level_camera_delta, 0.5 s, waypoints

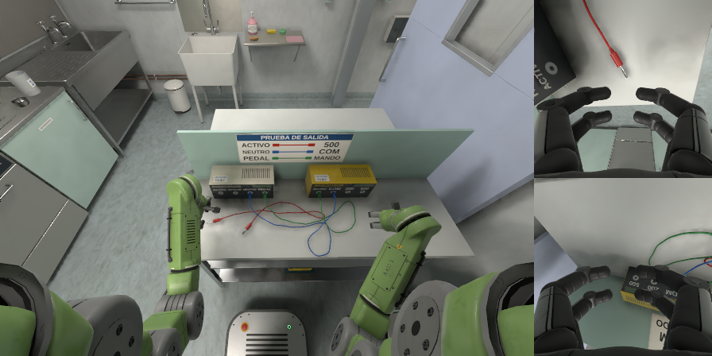R 426 646 326, 32 81 49, -94 32 8, 30, tips 18 -23 130, 18 23 130, -18 23 131, -18 -23 131. L -261 719 371, -11 98 19, -20 16 -97, 30, tips 19 23 131, 18 -23 131, -18 -23 131, -18 23 131. Base. Head 0 52. Camera 807, 0 79 61, 100 0 0

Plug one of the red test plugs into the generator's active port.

R500501500500500500499i500500500m500500500r500500500 L566535519482439482499t500499500i500500500m500500499r500500499 B500500500
